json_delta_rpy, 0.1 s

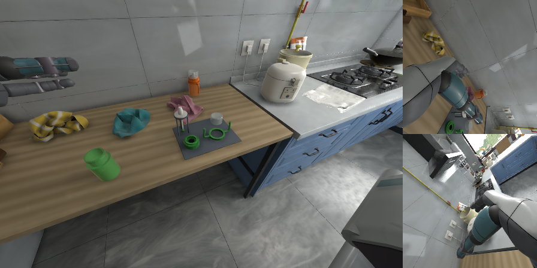R 457 -581 478, 91 -28 -30, -30 -95 -5, 119, tips 21 -14 152, 30 130 154, 6 130 155. L 629 42 334, 31 -94 -12, -88 -33 34, 119, tips 21 13 152, 30 -130 154, 6 -130 154. Base. Camera 246 -46 429, 61 -38 -69, -53 -85 0

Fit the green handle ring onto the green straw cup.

{"base": {"forward": 0.4, "left": 0.7, "turn_left": 0.0}}
